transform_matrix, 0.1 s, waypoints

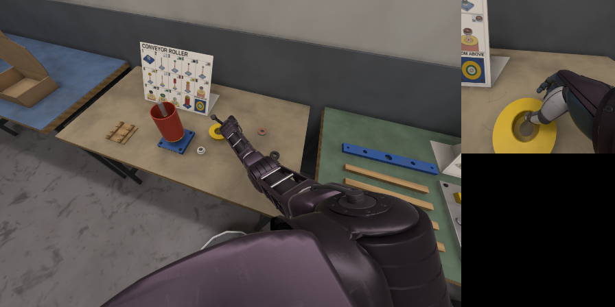R 665 -197 47, 50 30 -81, 52 -86 0, 30, tips 12 10 105, 13 69 105, 5 36 62, -8 34 55, -18 33 50. Base. Camera 116 -26 693, 49 -19 -85, -36 -93 0
matrix: 0.694 0.516 0.503 0.665 0.419 -0.857 0.301 -0.197 0.586 0.002 -0.810 0.047; gripper: 0.030; thumb: 0.012 0.010 0.105; index: 0.013 0.069 0.105; middle: 0.005 0.036 0.062; ring: -0.008 0.034 0.055; little: -0.018 0.033 0.050
base: 0.000 0.000 0.000

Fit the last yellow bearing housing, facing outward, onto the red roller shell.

matrix: 0.695 0.514 0.504 0.665 0.418 -0.858 0.298 -0.197 0.585 0.003 -0.811 0.030; thumb: 0.013 0.011 0.105; index: 0.013 0.068 0.105; middle: 0.005 0.037 0.062; ring: -0.008 0.034 0.056; little: -0.018 0.033 0.049
base: 0.000 -0.001 0.000
